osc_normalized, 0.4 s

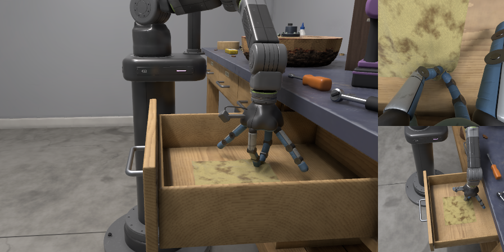R 540 266 629, 3 -2 -100, -71 71 -4, 1, tips 0 -5 146, 114 0 129, 0 12 146, -115 0 129. Camera 1273 22 953, -95 9 -30, 9 100 0

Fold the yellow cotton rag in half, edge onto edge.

[0.005, -0.006, 0.000, 0.000, 0.000, 0.000, 1.00, 0.000, 0.036, -0.016, 0.000, 0.000, 0.000, 0.001, -0.036, -0.021, 0.007, 0.000, 0.007]
